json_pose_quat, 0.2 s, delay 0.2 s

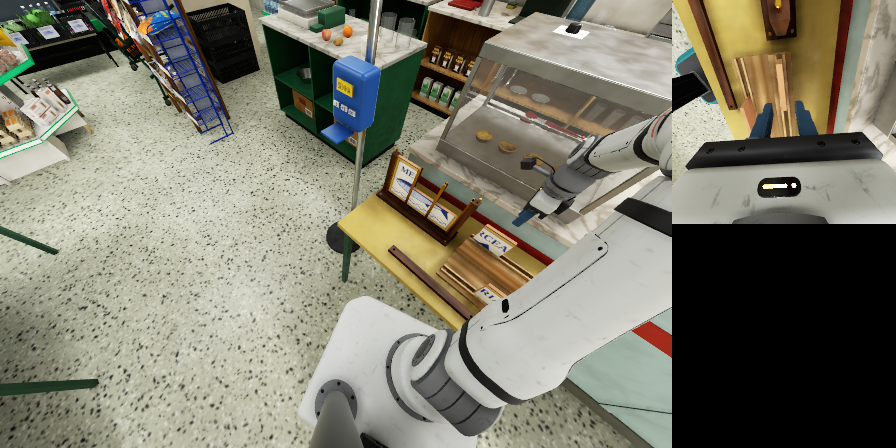R 547 -136 277, 1 -1 -100, 93 -36 1, 32. Base. Camera -15 181 812, 48 24 -84, 45 -89 0
{"arm": {"position": [0.547, -0.136, 0.277], "rotation": [0.006, 0.824, 0.566, 0.003], "gripper": 0.032}, "base": [0.000, 0.000, 0.000]}

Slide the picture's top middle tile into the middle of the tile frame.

{"arm": {"position": [0.544, -0.146, 0.227], "rotation": [0.006, 0.824, 0.567, 0.003]}}
